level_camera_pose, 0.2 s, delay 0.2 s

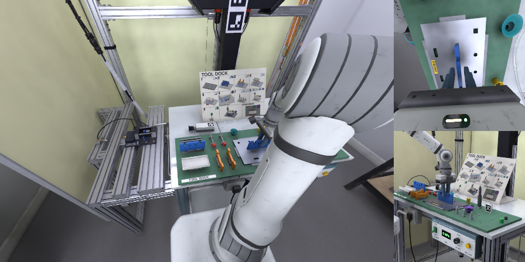R 312 494 435, 0 100 0, -16 0 99, 22. Camera 562, 0 69 72, 100 0 0
R578624359500600500484500599022

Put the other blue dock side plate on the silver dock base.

R578617358500600500484500599022
